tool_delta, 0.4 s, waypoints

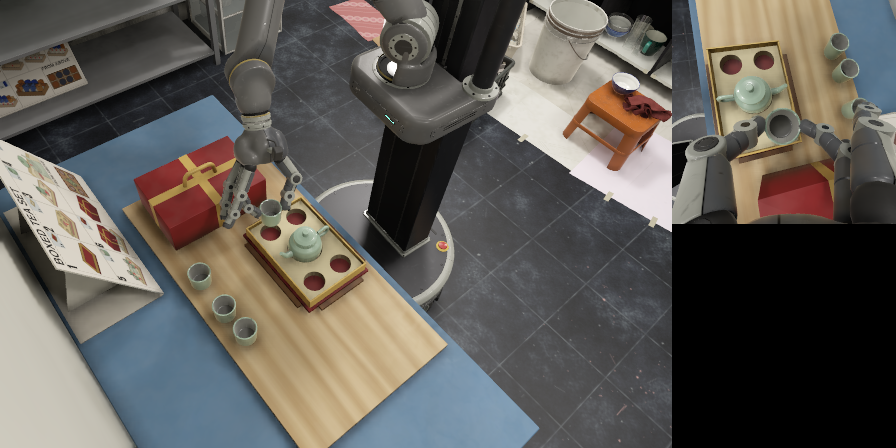R -74 944 720, 16 84 -51, -90 -9 -42, 43, tips 0 -36 176, 30 103 174, 0 31 177, -30 95 176. Camera 1909, 6 81 58, 100 -8 0

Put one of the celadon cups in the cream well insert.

R472496534500500499485t500516496i500505496m500478494r500500500
